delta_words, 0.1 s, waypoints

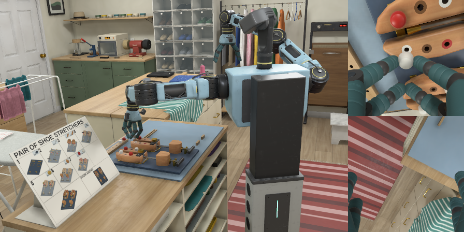R 272 309 1903, -1 100 1, -100 -1 -9, 112, tips 19 -66 131, 19 66 131, -19 66 131, -19 -66 131. L -241 627 1641, -9 99 -11, 79 1 -61, 14, tips 19 15 131, 19 -15 131, -19 -7 128, -19 6 128. Base. Camera 1605, -2 31 95, 100 5 0

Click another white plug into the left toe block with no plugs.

R down 1 away 1i500500500m500500500r500500500 L right 1 down 5 ccw 1 close 14t500490496i500514494m500504498r500497499 B500500500
